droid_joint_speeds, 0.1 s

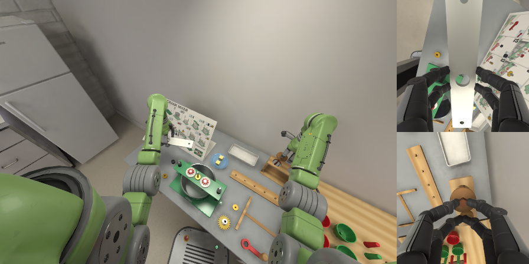R joints 19 14 55 44 121 147 137, 564 -361 206, 0 0 -100, 82 -58 1, 10, tips 18 -12 146, 18 14 146, -18 5 146, -18 -6 145. L joints 12 -6 83 37 61 -150 -130, 521 289 226, 0 0 -100, 100 1 0, 44, tips 19 29 146, 18 -30 146, -18 -30 146, -18 30 146. Torso joints 817. Base. Camera 111 17 821, 64 14 -75, 22 -98 0

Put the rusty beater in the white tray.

[-0.03, 0.10, 0.56, -0.47, -0.45, 0.52, -0.42, 1.00, 0.000, 0.000, 0.000, 0.000, 0.000, 0.000, 0.000, 0.000, 0.000, 0.000, 0.000, 0.000, 0.00, 0.00, 0.01, 0.00, 0.00, 0.00, 0.00, 0.77, 0.000, 0.000, 0.000, 0.000, 0.000, 0.000, 0.000, -0.010, 0.000, 0.000, 0.000, 0.000, -0.001, 0.000, 0.000, 0.00]
